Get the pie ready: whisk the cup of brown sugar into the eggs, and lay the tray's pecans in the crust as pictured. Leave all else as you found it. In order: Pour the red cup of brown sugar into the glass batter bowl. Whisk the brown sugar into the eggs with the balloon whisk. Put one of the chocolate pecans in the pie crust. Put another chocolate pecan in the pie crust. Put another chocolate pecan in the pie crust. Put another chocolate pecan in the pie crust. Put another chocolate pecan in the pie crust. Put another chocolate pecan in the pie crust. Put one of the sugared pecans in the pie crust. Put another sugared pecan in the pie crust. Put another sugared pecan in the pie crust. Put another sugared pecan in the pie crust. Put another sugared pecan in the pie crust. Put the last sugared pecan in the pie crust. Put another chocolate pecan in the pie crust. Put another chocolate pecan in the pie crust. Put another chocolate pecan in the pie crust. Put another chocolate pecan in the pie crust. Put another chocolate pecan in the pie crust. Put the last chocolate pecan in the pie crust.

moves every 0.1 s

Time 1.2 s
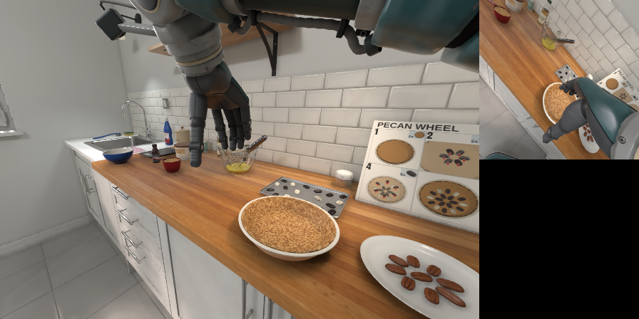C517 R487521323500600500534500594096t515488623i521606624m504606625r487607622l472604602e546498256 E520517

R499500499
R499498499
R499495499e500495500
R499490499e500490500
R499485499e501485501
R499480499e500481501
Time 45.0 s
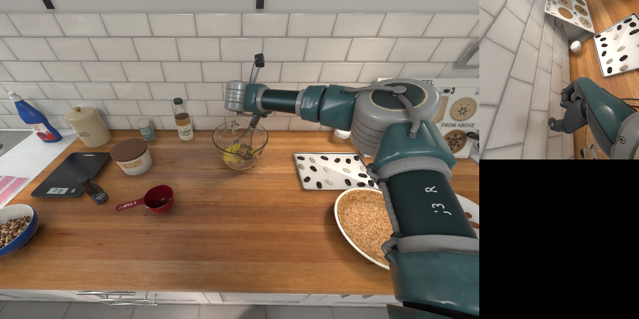C544 R518574405492528596591541496007t515516624i520537569m505540565r490534562l481529564e557539307 E500544

hold
hold
hold
hold
hold
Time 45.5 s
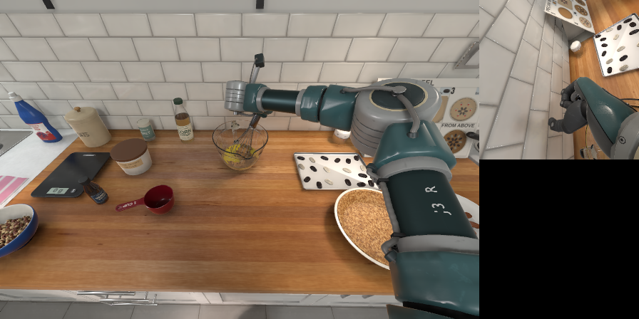C544 R518574405492528596591541496007t515516624i520537569m505540565r490534562l481529564e557539307 E500544

hold
hold
hold
hold
hold
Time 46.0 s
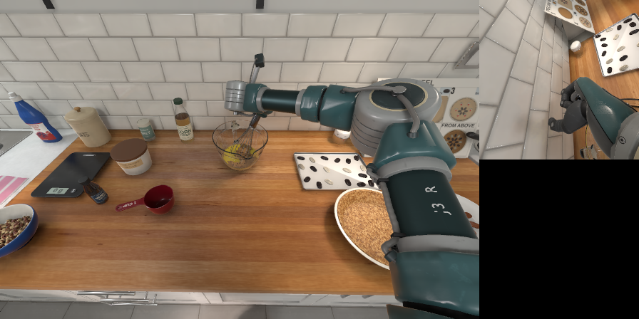C544 R518574405492528596591541496007t515516624i520537569m505540565r490534562l481529564e557539307 E500544

hold
hold
hold
hold
hold
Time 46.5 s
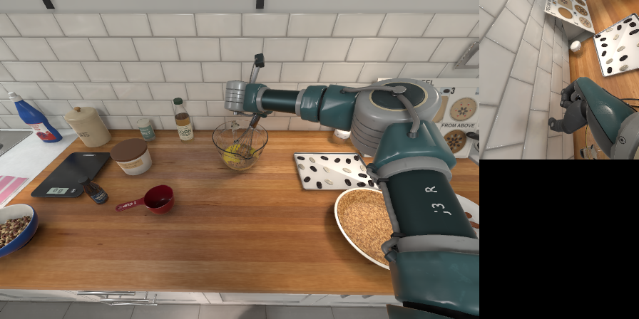C544 R518574405492528596591541496007t515516624i520537569m505540565r490534562l481529564e557539307 E500544

hold
hold
hold
hold
hold
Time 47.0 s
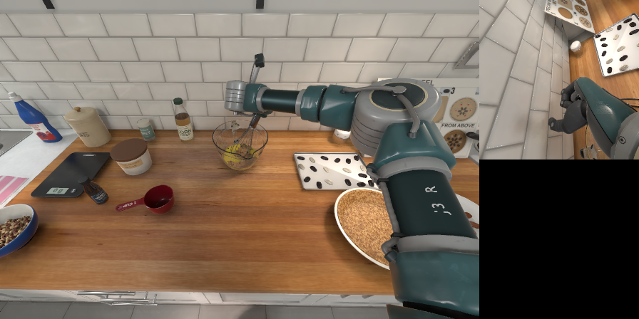C544 R518574405492528596591541496007t515516624i520537569m505540565r490534562l481529564e557539307 E500544

hold
hold
hold
hold
hold
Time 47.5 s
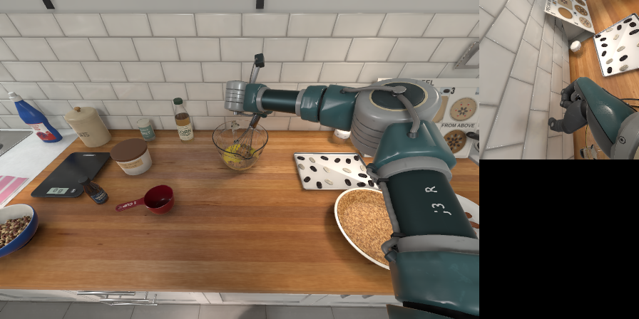C544 R518574405492528596591541496007t515516624i520537569m505540565r490534562l481529564e557539307 E500544

hold
hold
hold
hold
hold
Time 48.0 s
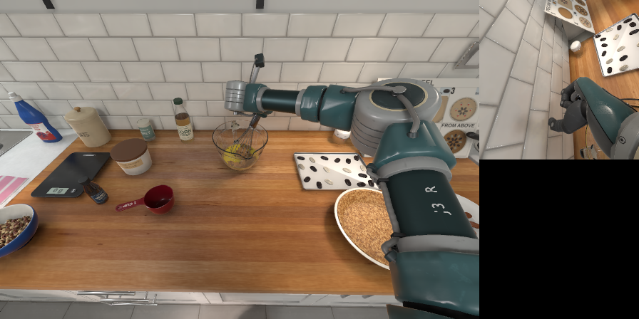C544 R518574405492528596591541496007t515516624i520537569m505540565r490534562l481529564e557539307 E500544

R489500498
R481500496
R489501488
R507500481
R524500487i500502497m501501499r500503497
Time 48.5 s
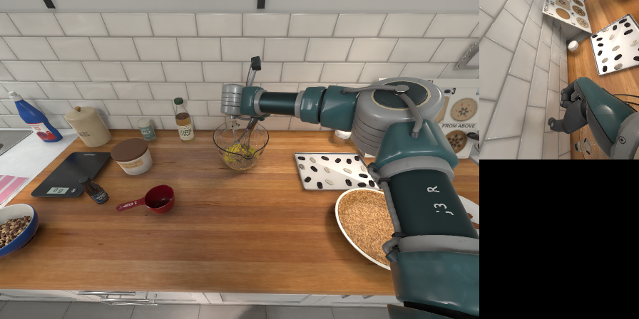C544 R516575401492528596591541496007t515516624i520537569m505540565r490534562l481529564e558538306 E500544

R528500501m502501498r500502496e518498495
R519501519i500502497m502502498e501502500
R503500528i501503498m502502497r500502495
R484501525i501503498m501502496
R471500513i501503498m500502495r499502495
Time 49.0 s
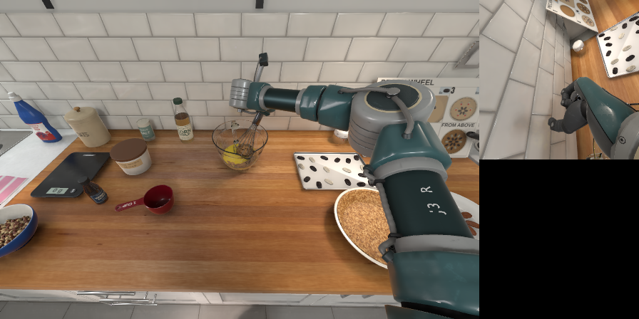C544 R521575410492528596591541496010t515516624i521541565m507541565r491534562l481529563e556539307 E500544

R468500493
R475498476
R495498466
R514499468
R530500484
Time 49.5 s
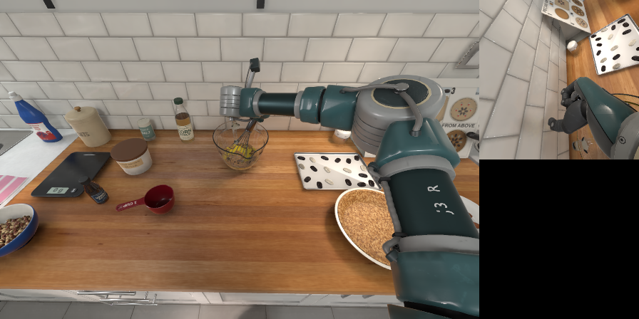C544 R516575399492528596591541496010t515516624i521542564m507541564r491534562l481529563e557537307 E500544

R535500503
R524500524
R506500535i499500499m499500500r500503498
R481499532i499500498m498499499
R464499517i499500497m497499499
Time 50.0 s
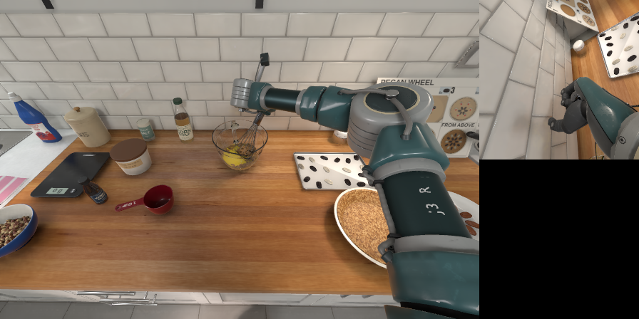C544 R522576411492529595591541496010t515516624i520542565m506540565r491535562l481529563e556540307 E500544

R460498492i500500496m497500497
R470498470i500501495m498500496r499502496
R495498460i501501496m500501496r499502495
R518499463
R534501482
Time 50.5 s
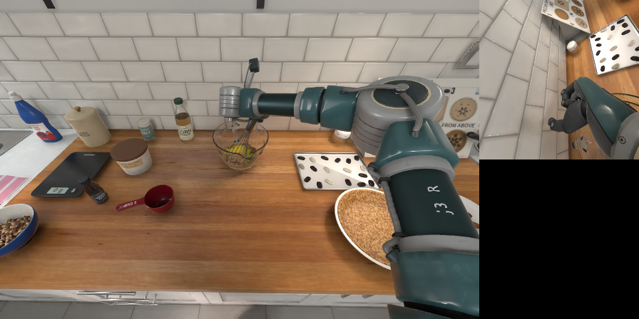C544 R516575399492528596591541496009t515516624i521541563m504539564r490534562l481529563e557538307 E500544

R539500504
R526500527i500501500m502501499r500503497
R506500538i500502501m503502500
R479499533m503503499
R463499517i499502499m502503498
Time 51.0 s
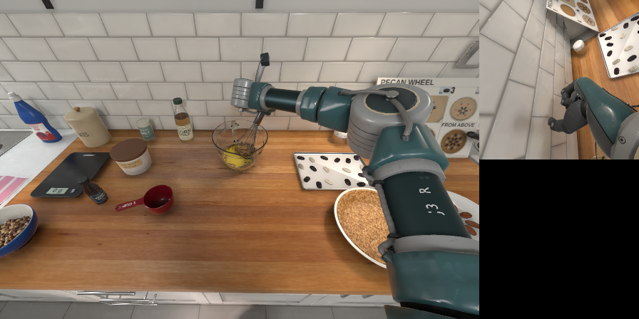C544 R520576412492529595591541496011t515516624i521543565m507541565r491535562l481529564e556541307 E500544

R460498491i499501498m501502497r499502495e471498505
R470498470i499500496m499501495r499501494
R494498460
R517499463
R534500482i501500500m499499500r500503497
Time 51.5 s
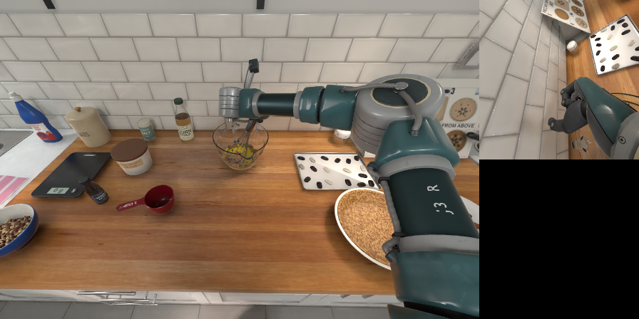C544 R514576400492528596591540496011t515516624i520542564m506541564r490534561l481529563e557537307 E500544

R539500504i502500500m498499500r500503498
R526501527i502500500
R506500538i502500498m498499498
R479499533i501500497m499500496r500502496
R463498517i500500496m500501495r500501495
